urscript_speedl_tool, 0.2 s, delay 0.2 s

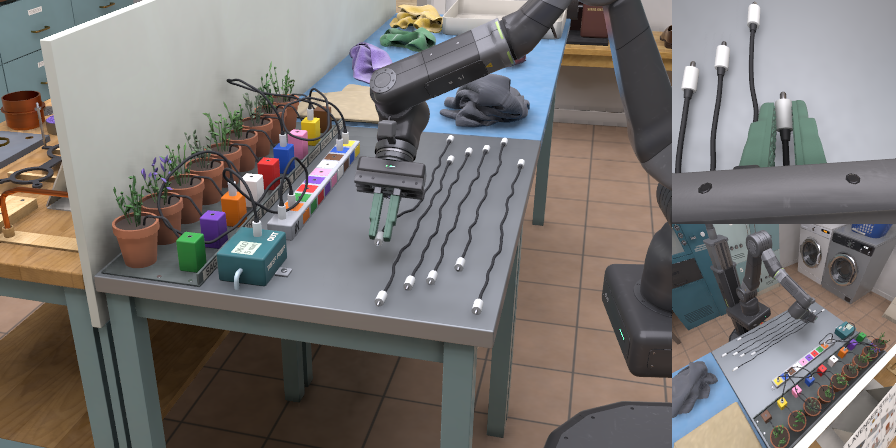R 56 591 1197, -21 69 -69, -97 -6 23, 12. Base. Camera 640, -1 43 90, 100 3 0

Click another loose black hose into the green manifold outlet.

speedl(in_tool([-0.044, 0.042, -0.056, 0.03, -0.38, -0.58]), a=5)
rq_move(254)
set_base([0.000, 0.000, 0.00])
